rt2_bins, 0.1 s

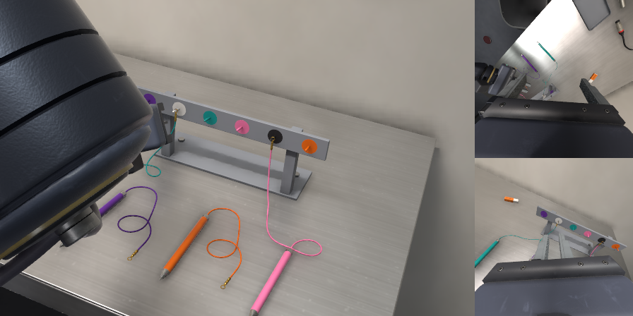R 509 223 129, 54 76 -37, 83 -41 37, 20. L 380 336 294, 0 0 -100, 0 100 0, 110. Camera 355 -389 501, 36 76 -55, 92 -37 8

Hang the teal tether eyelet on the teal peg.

0 131 134 123 148 139 114 209 128 128 128 128 128 128 0
